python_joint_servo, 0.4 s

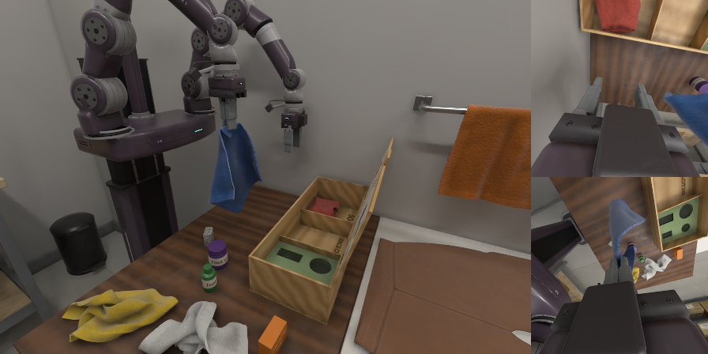R joints -26 25 -16 123 0 48 -54, 380 -36 381, 1 0 -100, 99 -17 1, 6. L joints 4 23 26 94 0 36 -4, 460 217 263, 2 0 -100, 0 -100 0, 60. Torso joints 837. Base. Camera 813 -585 532, -46 79 -41, 87 50 -1
right.servo_j([-0.448, 0.432, -0.287, 2.142, -0.001, 0.846, -0.949])
right.gripper.move(0.006)
left.servo_j([0.069, 0.406, 0.456, 1.636, -0.003, 0.627, -0.066])
left.gripper.move(0.060)
torso.move(0.837)
base.move(0.000, 0.000, 0.000)

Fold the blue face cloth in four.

right.servo_j([-0.450, 0.443, -0.281, 2.122, -0.003, 0.852, -0.737])
left.servo_j([0.061, 0.362, 0.478, 1.683, -0.001, 0.568, -0.060])
